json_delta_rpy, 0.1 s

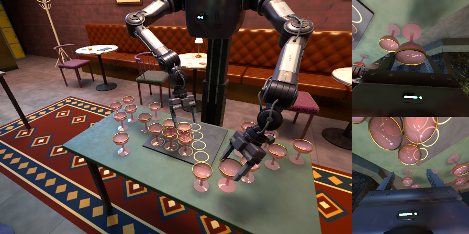R 497 50 931, 25 32 -91, -80 60 0, 87. L 662 297 919, 38 -37 -85, 70 72 0, 79. Base. Camera 1124 351 1399, -74 -41 -53, -48 88 -2

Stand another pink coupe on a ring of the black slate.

{"right": {"position": {"x": -2.7, "y": -10.6, "z": 0.4}, "rotation": {"roll": 0.5, "pitch": 0.1, "yaw": -1.0}}, "left": {"position": {"x": -11.4, "y": -2.5, "z": -0.2}, "grip": 0.63}}
